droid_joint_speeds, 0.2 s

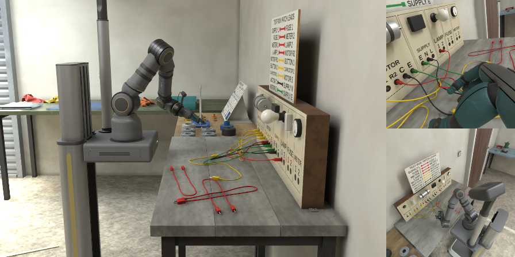R joints 10 33 67 141 83 -92 42, 387 139 156, 84 15 -53, 18 -98 0, 29, tips 12 11 104, 13 67 106, 5 37 62. Torso joints 562. Base. Camera 373 -1650 499, -2 98 -21, 100 2 0

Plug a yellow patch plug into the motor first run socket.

[-0.01, 0.01, -0.01, -0.01, 0.00, -0.01, 0.00, 0.64, 0.000, 0.000, 0.000, 0.000, 0.000, 0.000, 0.000, 0.000, 0.000, 0.000, 0.004, -0.248, 0.00]
